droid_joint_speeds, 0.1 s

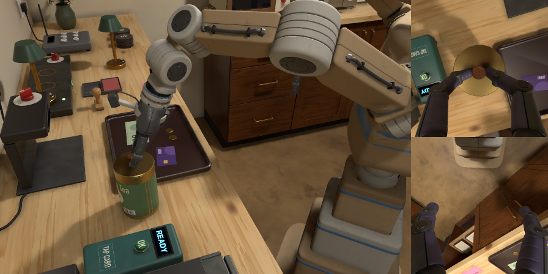R joints 131 -11 -89 88 -84 38 102, 283 15 172, 0 0 -100, 0 100 0, 126, tips 0 -74 146, 0 74 147. L joints -43 144 27 70 -58 25 -120, 528 514 152, 33 19 -93, 52 -86 0, 16, tips 0 16 146, 0 -17 146. Torso joints 472. Camera 131 963 622, 36 -73 -58, -90 -44 0

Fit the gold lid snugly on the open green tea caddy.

[0.00, 0.00, 0.00, 0.00, 0.00, 0.00, 0.00, 0.00, 0.000, 0.000, 0.000, 0.000, 0.000, 0.000, 0.00, 0.00, 0.00, 0.00, 0.00, 0.00, 0.00, 0.86, 0.000, 0.038, 0.007, 0.000, -0.046, 0.011, 0.000]
